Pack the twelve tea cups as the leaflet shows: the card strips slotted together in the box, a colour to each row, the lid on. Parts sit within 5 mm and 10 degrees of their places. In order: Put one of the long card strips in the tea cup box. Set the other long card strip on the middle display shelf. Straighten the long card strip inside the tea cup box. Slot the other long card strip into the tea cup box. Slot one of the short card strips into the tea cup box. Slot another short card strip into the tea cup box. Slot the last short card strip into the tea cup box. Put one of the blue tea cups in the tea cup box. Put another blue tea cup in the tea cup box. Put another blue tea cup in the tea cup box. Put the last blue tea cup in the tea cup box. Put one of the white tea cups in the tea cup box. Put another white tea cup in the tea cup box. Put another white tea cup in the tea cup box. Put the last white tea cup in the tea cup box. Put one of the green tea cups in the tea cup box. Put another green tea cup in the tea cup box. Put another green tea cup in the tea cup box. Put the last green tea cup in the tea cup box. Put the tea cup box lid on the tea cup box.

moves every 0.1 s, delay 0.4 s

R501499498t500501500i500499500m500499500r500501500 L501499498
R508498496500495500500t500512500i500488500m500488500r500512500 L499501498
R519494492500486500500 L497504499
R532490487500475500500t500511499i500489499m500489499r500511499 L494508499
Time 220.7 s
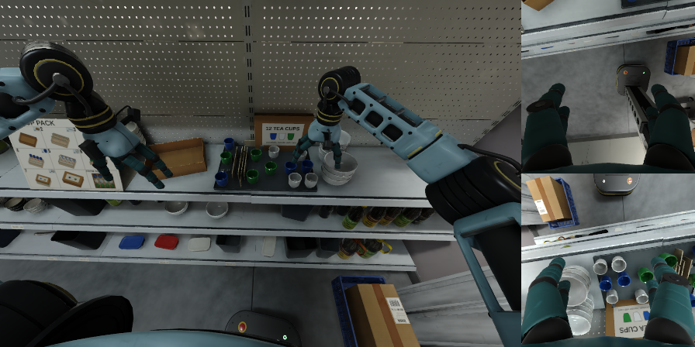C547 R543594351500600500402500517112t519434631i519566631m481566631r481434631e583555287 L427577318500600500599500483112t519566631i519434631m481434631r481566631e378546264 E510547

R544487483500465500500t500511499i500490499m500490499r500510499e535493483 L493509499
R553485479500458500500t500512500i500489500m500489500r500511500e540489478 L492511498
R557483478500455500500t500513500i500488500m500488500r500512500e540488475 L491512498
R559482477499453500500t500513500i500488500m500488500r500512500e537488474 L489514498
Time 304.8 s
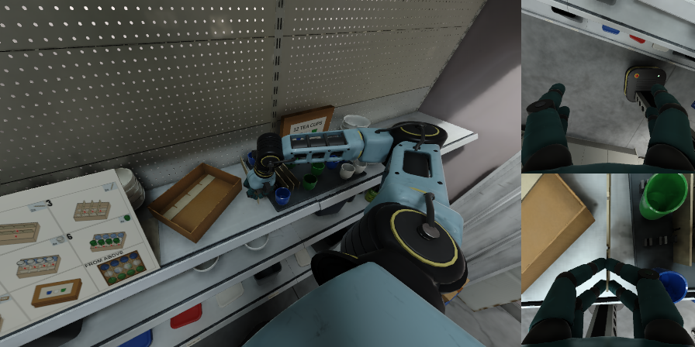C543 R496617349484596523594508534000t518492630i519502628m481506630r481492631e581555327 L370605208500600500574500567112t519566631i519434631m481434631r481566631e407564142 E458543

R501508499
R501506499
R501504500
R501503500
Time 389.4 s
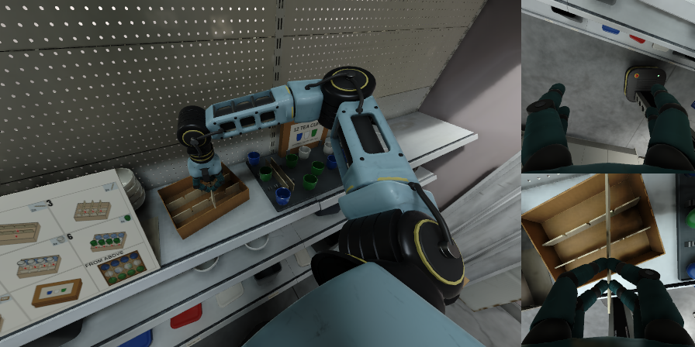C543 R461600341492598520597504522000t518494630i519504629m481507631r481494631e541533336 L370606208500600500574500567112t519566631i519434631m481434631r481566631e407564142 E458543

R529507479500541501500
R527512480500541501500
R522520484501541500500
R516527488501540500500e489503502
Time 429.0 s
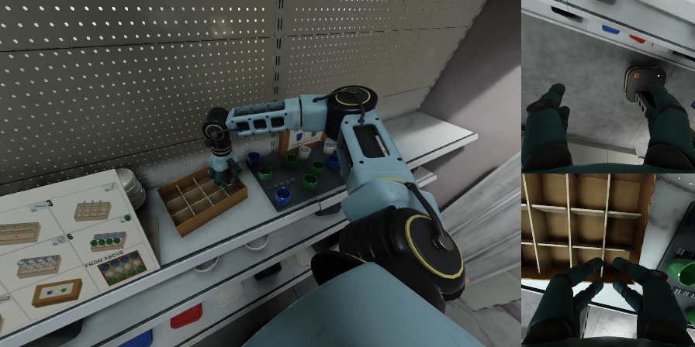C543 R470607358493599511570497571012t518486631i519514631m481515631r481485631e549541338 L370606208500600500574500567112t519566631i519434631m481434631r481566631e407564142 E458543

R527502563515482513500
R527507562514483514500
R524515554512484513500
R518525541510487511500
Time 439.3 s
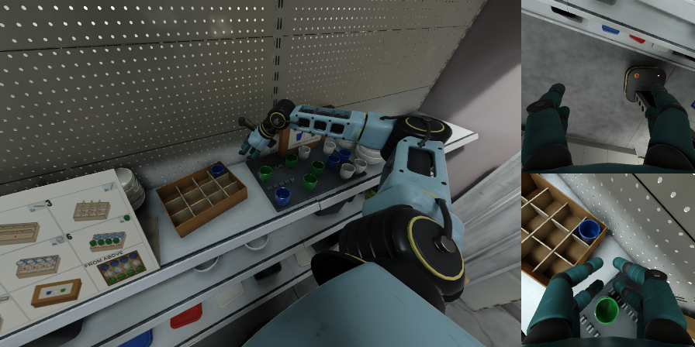C543 R489599384449580530527482594012t518486631i519514631m481515631r481486631e580552327 L370605208500600500574500567112t519566631i519434631m481434631r481566631e407564142 E458543

R577500511500508500500
R577501510499509500500
R577501510499509500500
R577501510500509499500
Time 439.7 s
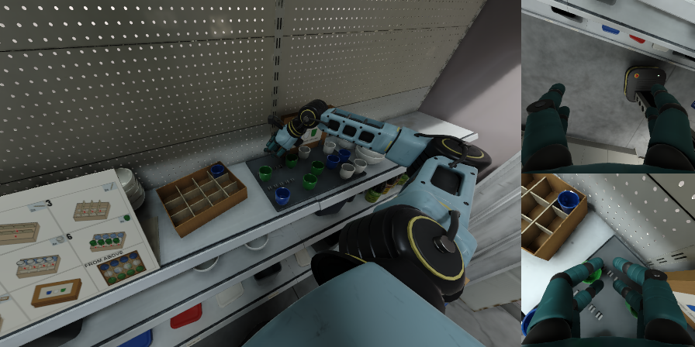C543 R513599387452580535535481592012t518486631i519514631m481515631r481486631e593558316 L370605208500600500574500567112t519566631i519434631m481434631r481566631e406564142 E458543

R577500510500508499500e509511479
R578500510500508499500e507510482
R577503510500508499500e505509485
R574507510500508499500e504505489
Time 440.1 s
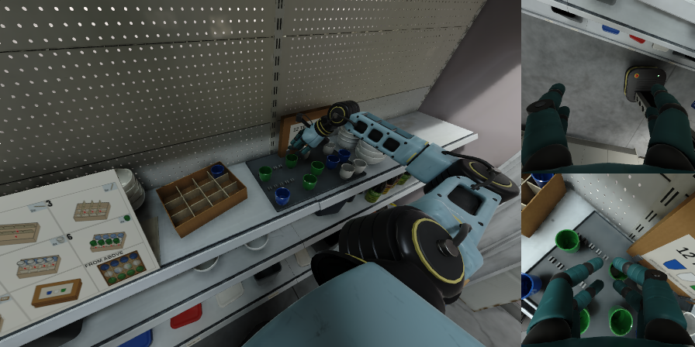C543 R536599391454580539543482588012t518486631i519514631m481515631r481486631e599564305 L370606208500600500574500567112t519566631i519434631m481434631r481566631e406564142 E458543

R562518508500508499500e503505490
R546527505500507499500e502505493
R528531503e501505495
R514529501e500505497
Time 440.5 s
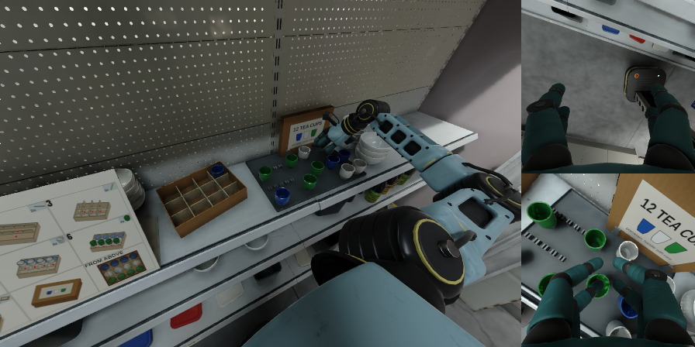C543 R560600395458580542550482584012t518486631i519514631m481515631r481486631e602568299 L370606208500600500574500567112t519566631i519434631m481434631r481566631e406564142 E458543

R506520500
hold
hold
hold
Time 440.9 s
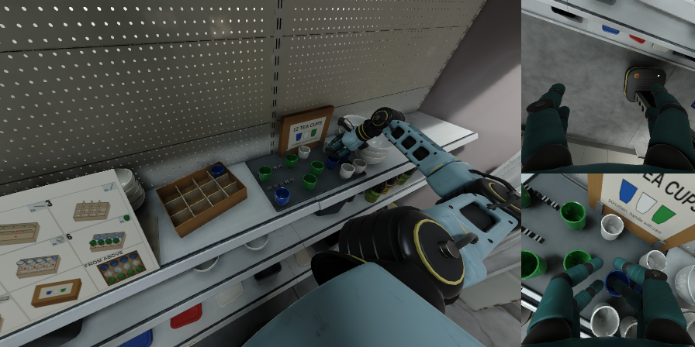C543 R574607397461580545556482581012t518486631i519514631m481515631r481486631e603569296 L370605208500600500574500567112t519566631i519434631m481434631r481566631e406564142 E458543

hold
hold
hold
hold
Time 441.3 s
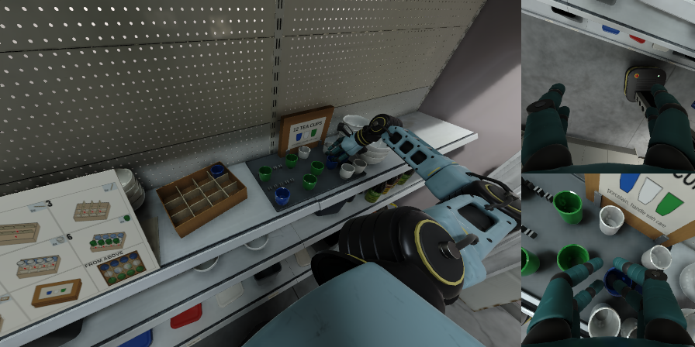C543 R575611397462581545556481581012t518486631i519514631m481515631r481486631e603570296 L370606208500600500574500567112t519566631i519434631m481434631r481566631e406564142 E458543

R499499498
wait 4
R499510500
R497520500
R497525500
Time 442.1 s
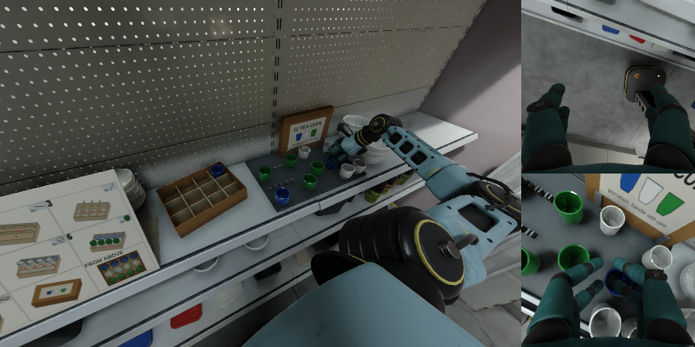C543 R575611397462581545556481581012t518486631i519514631m481515631r481486631e603570296 L370606208500600500574500567112t519566631i519434631m481434631r481566631e406564142 E458543

R498523500
R499515500
R500508499
hold
hold
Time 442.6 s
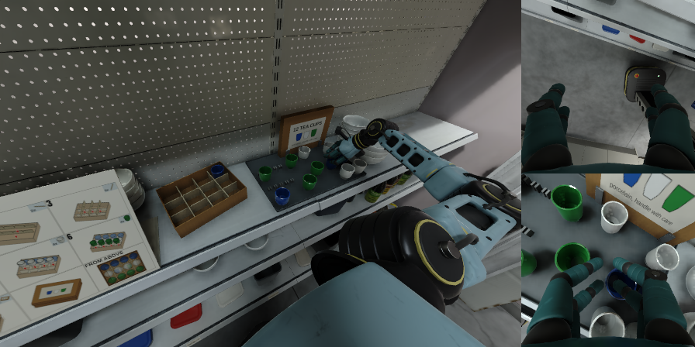C543 R574616397462581545556482581012t518486631i519514631m481515631r481486631e603570296 L370606208500600500574500567112t519566631i519434631m481434631r481566631e406564142 E458543

hold
Rt500503500i500497500m500492499r500508499
Rm500487496r500513495
Rm500488496
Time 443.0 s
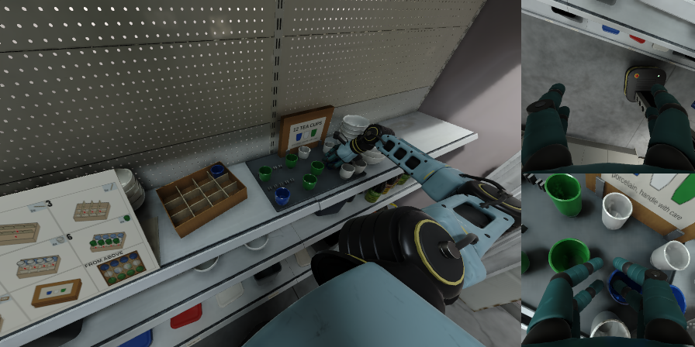C543 R574620397462581545556481581012t518486631i519514631m481515631r481486631e602571296 L370606208500600500574500567112t519566631i519434631m481434631r481566631e406564142 E458543

Rm500491496r500508496
Rm500486493r500513493
Rm500485492r500516491
Rm500485493
Rr500516491
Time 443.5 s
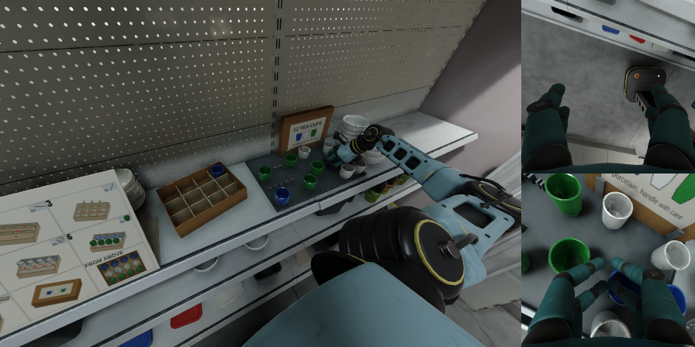C543 R574620397462581545556481581007t518489631i519511631m481508629r481493629e602571296 L370606208500600500574500567112t519566631i519434631m481434631r481566631e406564142 E458543

hold
hold
R500490499
R500480499e500500500
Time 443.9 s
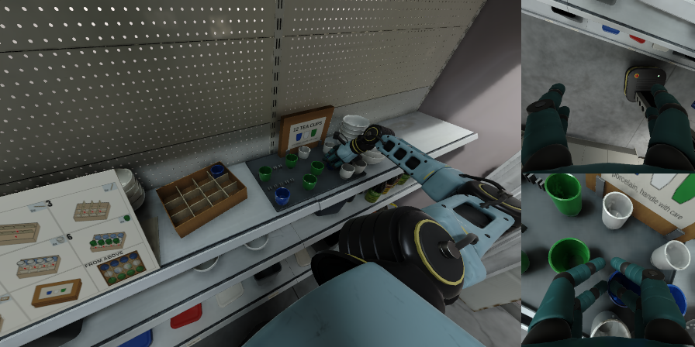C543 R574620397462581545556481581006t518489631i519511631m481507629r481493629e602571296 L370606208500600500574500567112t519566631i519434631m481434631r481566631e406564142 E458543

R500467499e501497499
R497456498e501495501
R488449496500498500500e500494504
R474447493500495500500
R458457490500494500500
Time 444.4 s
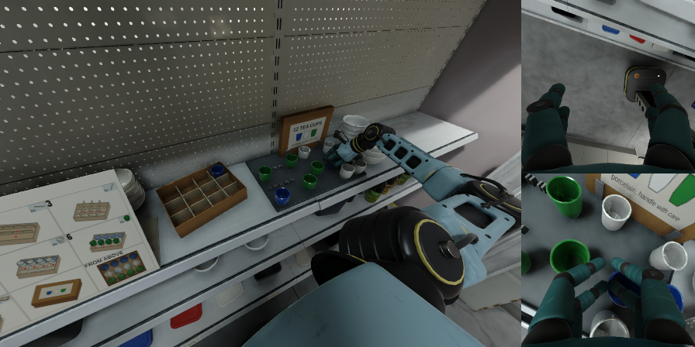C543 R574618397462581545556482581006t518489631i519511631m481507629r481493629e602570296 L370606208500600500574500567112t519566631i519434631m481434631r481566631e406564142 E458543

R444470487500493500500
R435483485500493501500
R431491484500492501500e496496511
R430496483500492501500e494497514
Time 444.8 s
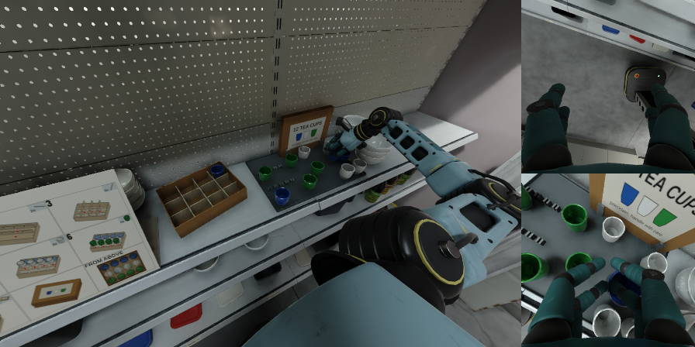C543 R571604396461581545555481582006t518489631i519511631m481507629r481493629e603569297 L370606208500600500574500567112t519566631i519434631m481434631r481566631e406564142 E458543

R429498483500492501500
R429499483500492501500
R429500483500492500500
R429500483500492500500
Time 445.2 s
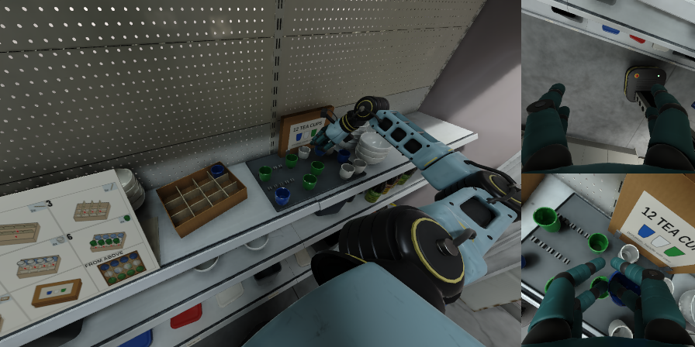C543 R552596392458581542549481585006t518489631i519511631m481507629r481493629e602566299 L370606208500600500574500567112t519566631i519434631m481434631r481566631e406564142 E458543

R429500482500492501500
R429500482500492501500
R429500482500492501500
R429499482500492501500
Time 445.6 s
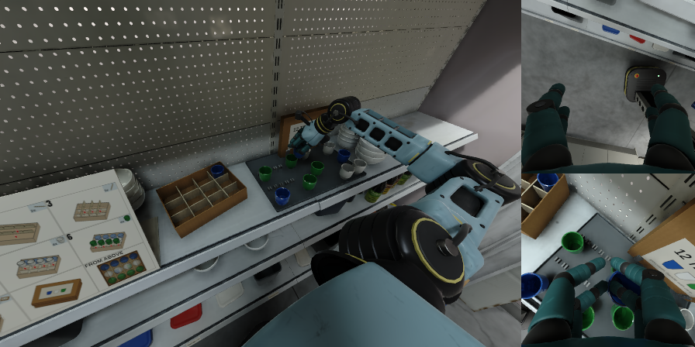C543 R532596388455581538542481589006t518489631i519511631m481507629r481493629e599564306 L370606208500600500574500567112t519566631i519434631m481434631r481566631e406564142 E458543

R429499483500492501500
R429499483500492501500
R429500483500493501500e455480533
R428499483500493501500
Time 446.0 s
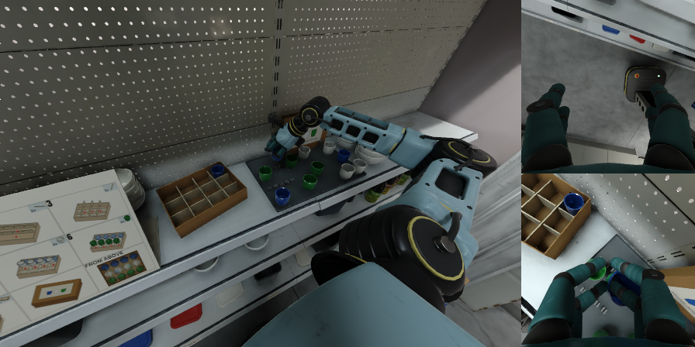C543 R507596382452581534534482592006t518489631i519511631m481507629r481493629e593558315 L370606208500600500574500567112t519566631i519434631m481434631r481566631e406564142 E458543

R429499483501493501500
R429499483501492500500
R429499483501492501500
R430499483500492501500
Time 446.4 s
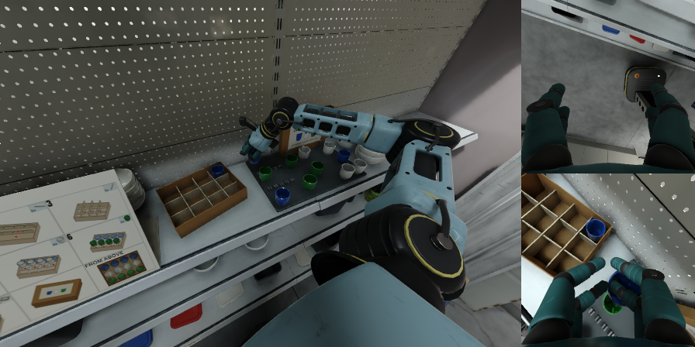C543 R485596377449581529526482595006t518489631i519511631m481507629r481493629e581553326 L370606208500600500574500567112t519566631i519434631m481434631r481566631e407564142 E458543

R432502484500493501500
R440507486500494501500e445492509
R450513488501495501500e452498506
R468518492e468501503
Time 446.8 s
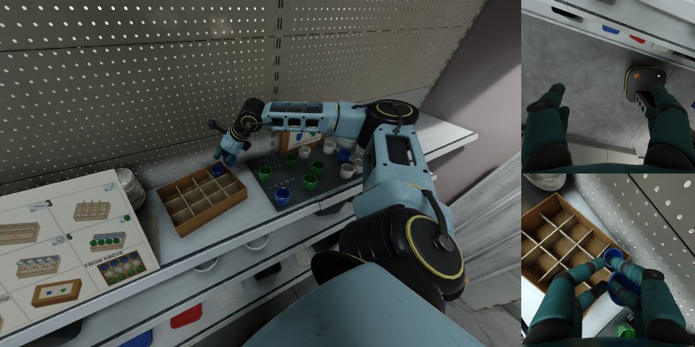C543 R462596372447581525519482597006t518489631i519511631m481507629r481493629e565546335 L370605208500600500574500567112t519566631i519434631m481434631r481566631e407564142 E458543

R484520495e481506502
R495515498
hold
R501503500
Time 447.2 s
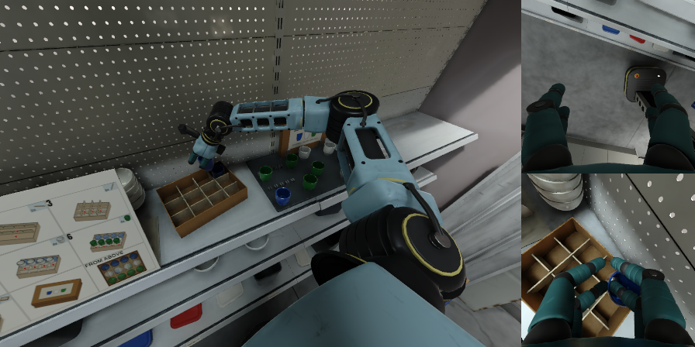C543 R443598367445581521512482598006t518489631i519511631m481507629r481493629e547544339 L370606208500600500574500567112t519566631i519434631m481434631r481566631e407564142 E458543

hold
hold
hold
hold
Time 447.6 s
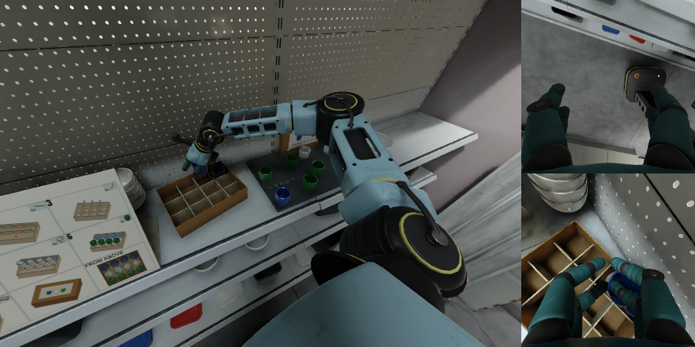C543 R438603366445581521510482598006t518489631i519511631m481507629r481493629e543545339 L370605208500600500574500567112t519566631i519434631m481434631r481566631e407564142 E458543

hold
R502499500
R503499501
hold
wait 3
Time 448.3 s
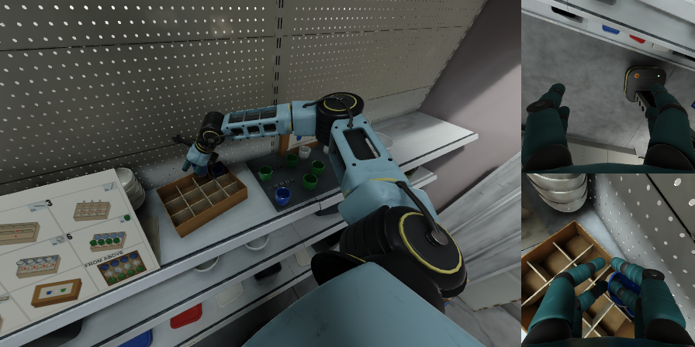C543 R438603366444580521511482598006t518489631i519511631m481507629r481493629e543545339 L370605208500600500574500567112t519566631i519434631m481434631r481566631e407564142 E458543

R500512499
R498524499
R498536499
R499540499
R501535499
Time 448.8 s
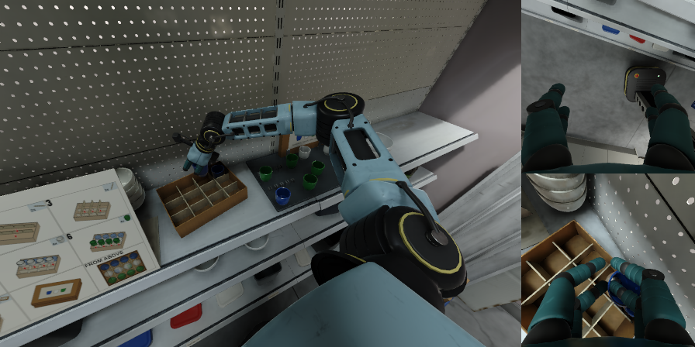C543 R438603366444580521511482598006t518489631i519511631m481507629r481493629e543546339 L370605208500600500574500567112t519566631i519434631m481434631r481566631e407564142 E458543

R502527499500500500500
R502517499
hold
hold
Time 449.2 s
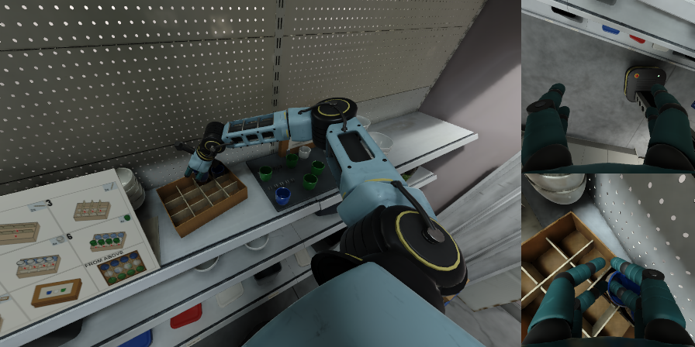C543 R437611366444580521511482598006t518489631i519511631m481507629r481493629e541549340 L370605208500600500574500567112t519566631i519434631m481434631r481566631e407564142 E458543

hold
hold
Rm500503499r500494501
Rm500508499r500490502
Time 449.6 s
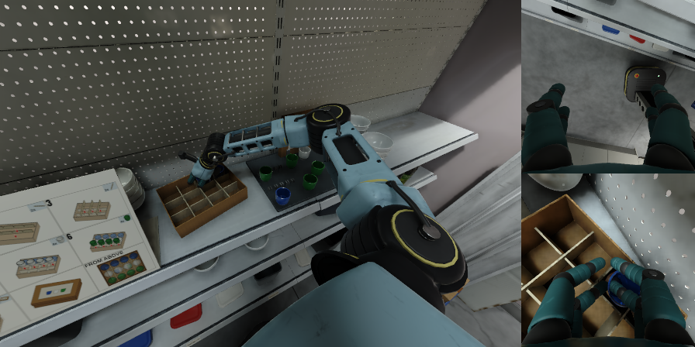C543 R438620366445581521511482598006t518489631i519511631m481507629r481493629e540552340 L370605208500600500574500567112t519566631i519434631m481434631r481566631e407564142 E458543

Rr500487502
Rm500507500r500492501
Rm500502501r500494502
Rm500499501r500497502
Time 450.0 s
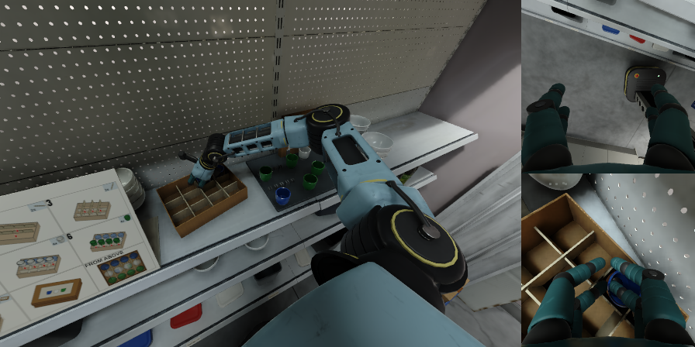C543 R438620366445581521511482598006t518489631i519511631m481508629r481492629e540552340 L370605208500600500574500567112t519566631i519434631m481434631r481566631e407564142 E458543

Rr500500502
Rr500503502
Rm500499500r500504502
Rr500504501
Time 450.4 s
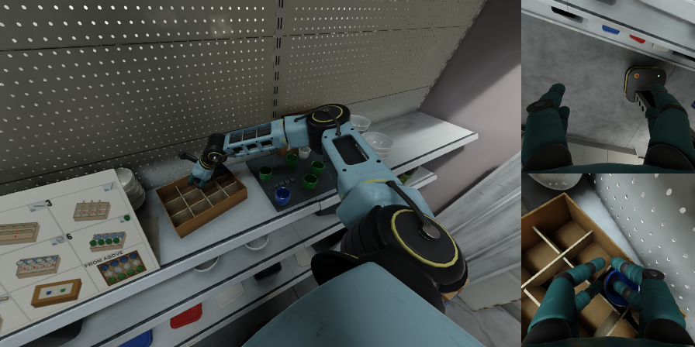C543 R438620366445581521511482598006t518489631i519511631m481515629r481486630e540552340 L370605208500600500574500567112t519566631i519434631m481434631r481566631e407564142 E458543

Rr500503499
Rr500501497
Rr500498498
hold
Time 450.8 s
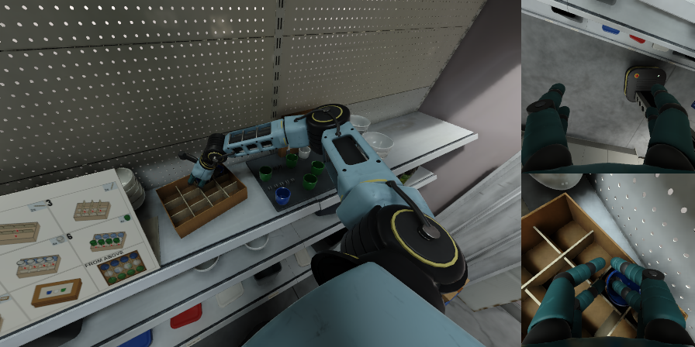C543 R438620366445581521510482598006t518489631i519511631m481513629r481490632e540552340 L370605208500600500574500567112t519566631i519434631m481434631r481566631e407564142 E458543

hold
R501488500t500497500i500503500m500501501r500496501
R502475500m500501501
R506459501500502500500m500501501r500497501
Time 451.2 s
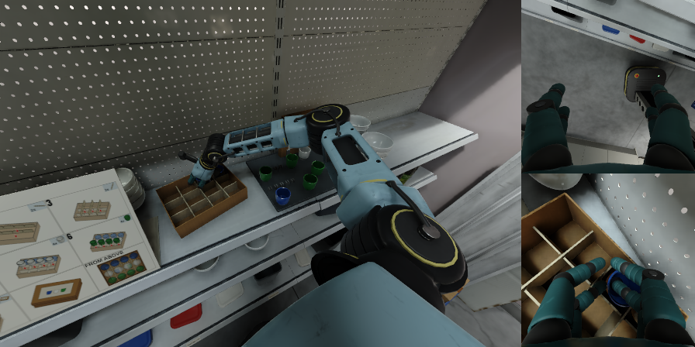C543 R438620366445581521510482598006t518489631i519511631m481513629r481490630e540552340 L370605208500600500574500567112t519566631i519434631m481434631r481566631e407564142 E458543

R513451502500504500500m500500501e515480498
R529452507500506500500m500500501e529480496
R545460511500507500500
R559473515499508500500
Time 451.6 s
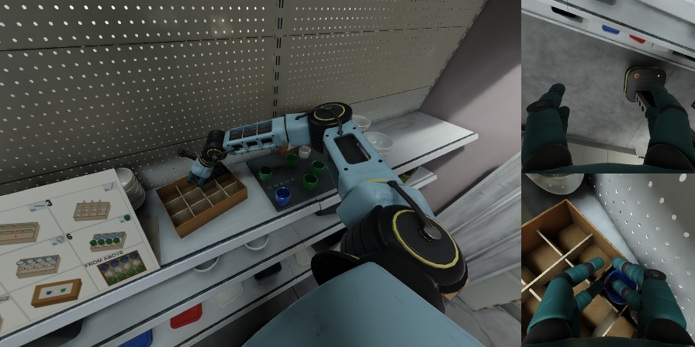C543 R438616366445581521511481598011t518487631i519513631m481514630r481487630e540551340 L370605208500600500574500567112t519566631i519434631m481434631r481566631e407564142 E458543

R568485518499509500500
R572493519499509500500
R573498519500509500500
R573500519500509499500
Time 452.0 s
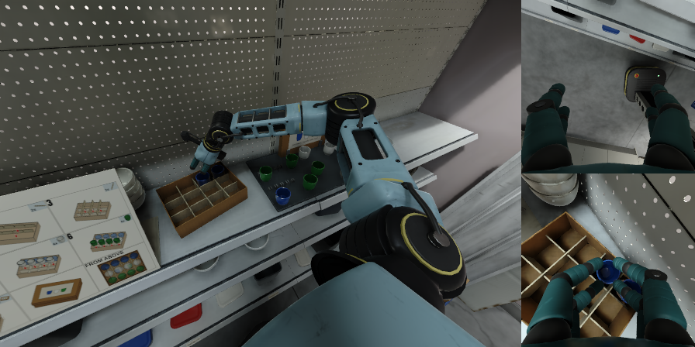C543 R447602369446580525517481597012t518486631i519514631m481514631r481486631e549545339 L370606208500600500574500567112t519566631i519434631m481434631r481566631e407564142 E458543

R573500519500509499500
R574500519499509499500
R574501519499509499500
R574501518500509499500
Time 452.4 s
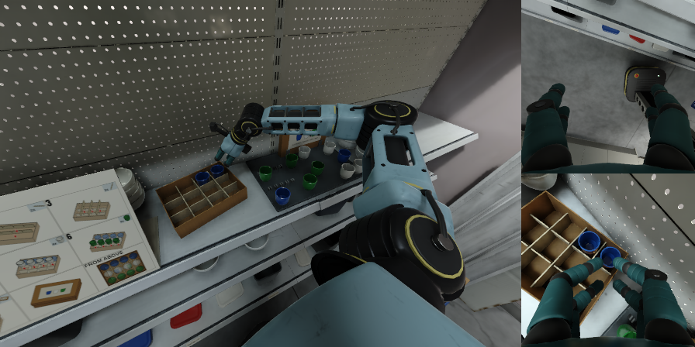C543 R468599375448580530526482595012t518486631i519514631m481514631r481486631e567548334 L370605208500600500574500567112t519566631i519434631m481434631r481566631e407564142 E458543

R574501518500509499500
R574501518500509499500
R574500519500509500500e527518467
R574501519500509499500
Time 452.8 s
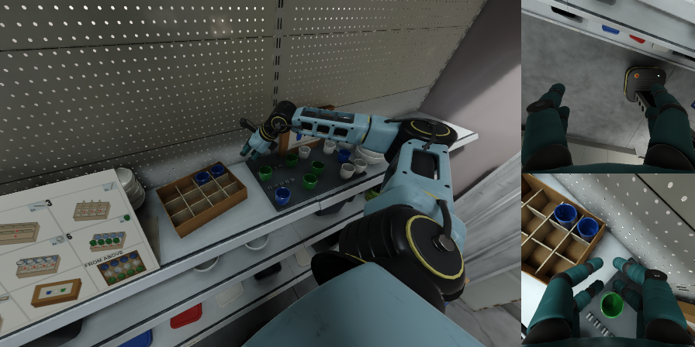C543 R491599381451580534535482592012t518486631i519514631m481514631r481486631e582553326 L370605208500600500574500567112t519566631i519434631m481434631r481566631e407564142 E458543

R574501519500509500500
R574502518499509499500
R574501519500509499500
R573500518500509499500e510510481
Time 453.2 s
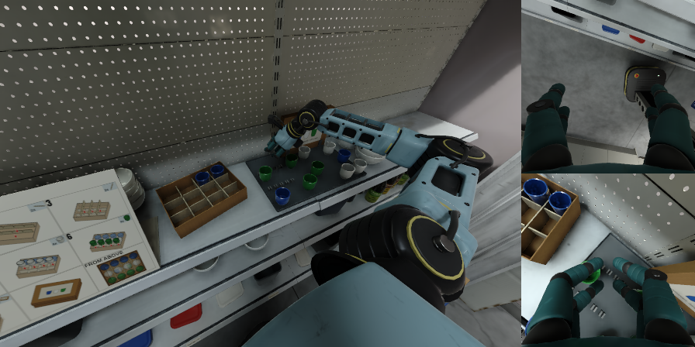C543 R513599388455580539543482588012t518486631i519514631m481514631r481486631e593559315 L370605208500600500574500567112t519566631i519434631m481434631r481566631e406564142 E458543

R573500518500509500500e507511485
R573499518500509500500
R574500518500509500500
R573500518500509499500
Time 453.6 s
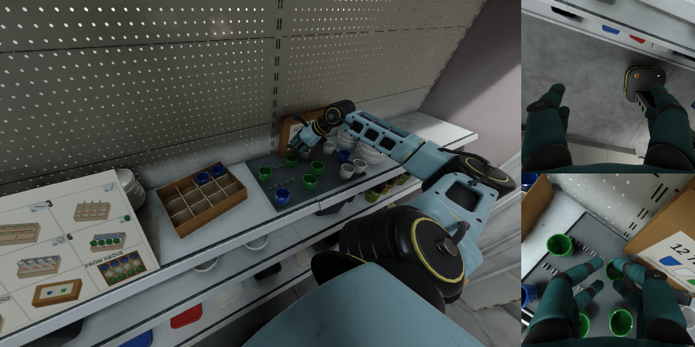C543 R536600394458580543551482584012t518486631i519514631m481514631r481486631e599563307 L370606208500600500574500567112t519566631i519434631m481434631r481566631e406564142 E458543

R573501518500510499500e500501500
R572503518500510499500e498500504
R569508517500509499500e496501508
R556518514500508499500e496501507
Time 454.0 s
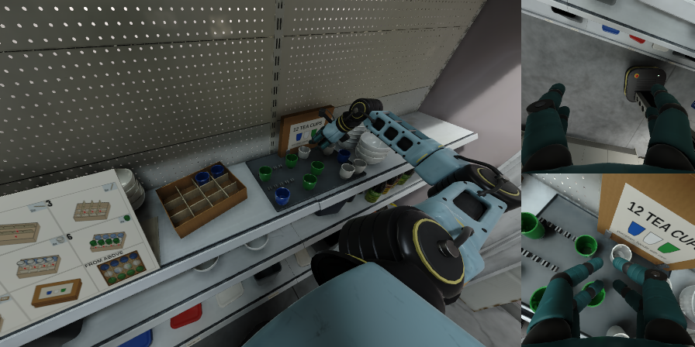C543 R559599400462580546559482579012t518486631i519514631m481514631r481486631e601566303 L370606208500600500574500567112t519566631i519434631m481434631r481566631e406564142 E458543

R542527510501507499500e498500505
R525530506e499501501
R513527502e500502501
R505518500e500502500
